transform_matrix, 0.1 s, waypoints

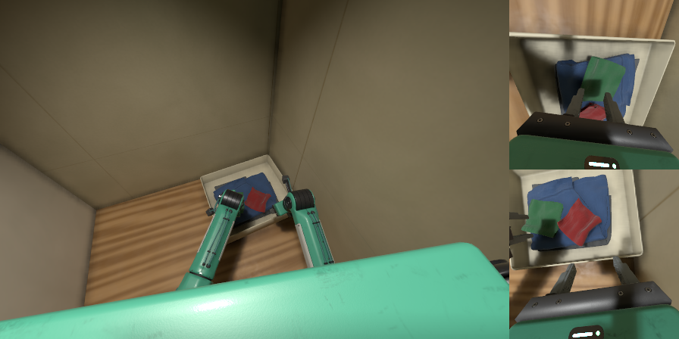R 487 -179 178, 38 12 -92, 31 -95 0, 72. L 556 27 114, 38 4 -92, 92 9 38, 38. Base. Head -9 52. Camera 128 -12 922, 61 -9 -79, -15 -99 0
right matrix: 0.872 0.310 0.378 0.487 0.283 -0.951 0.125 -0.179 0.398 -0.002 -0.917 0.178; gripper: 0.072
left matrix: -0.096 0.919 0.383 0.556 0.995 0.086 0.042 0.027 0.006 0.385 -0.923 0.114; gripper: 0.038
base: 0.000 0.000 0.000
head: -0.151 0.902

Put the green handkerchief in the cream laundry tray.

right matrix: 0.873 0.310 0.378 0.488 0.283 -0.951 0.125 -0.179 0.398 -0.002 -0.917 0.177
left matrix: -0.096 0.916 0.389 0.583 0.995 0.087 0.041 0.035 0.004 0.391 -0.920 0.115
base: 0.000 0.000 -0.001
head: -0.149 0.905
